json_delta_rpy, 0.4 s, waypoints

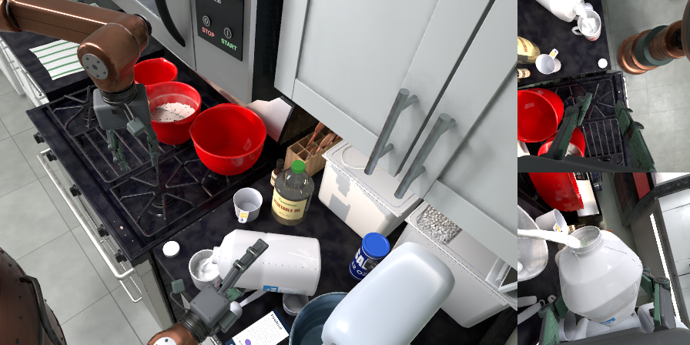R 578 -160 158, 99 15 2, -2 -3 100, 108. L 480 151 284, 0 0 -100, -91 42 0, 55. Camera 293 -419 930, 45 45 -77, 76 -65 6

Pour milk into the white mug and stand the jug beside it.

{"right": {"position": {"x": 2.5, "y": -2.9, "z": -1.1}, "rotation": {"roll": 10.7, "pitch": 10.1, "yaw": 1.0}, "grip": 0.74}, "left": {"position": {"x": -0.5, "y": 0.3, "z": 0.3}, "rotation": {"roll": 0.0, "pitch": -0.1, "yaw": 0.0}}}
